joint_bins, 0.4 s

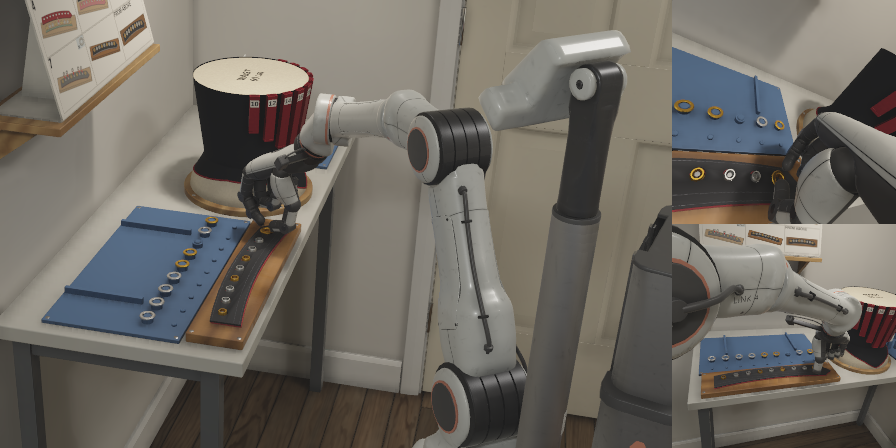R joints 40 21 89 13 43 -51, 635 -391 25, 0 0 -100, 96 -27 0, 5, tips 24 48 155, 25 86 157, 9 61 100, -14 57 89, -31 56 80. Torso joints 279. Base. Camera -259 1199 955, 38 -81 -45, -89 -45 6

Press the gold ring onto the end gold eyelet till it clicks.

128 128 129 129 127 127 2 128 128 128 128 127 128 128 128 127 128 128 127 128 128 127 128 128 128 128
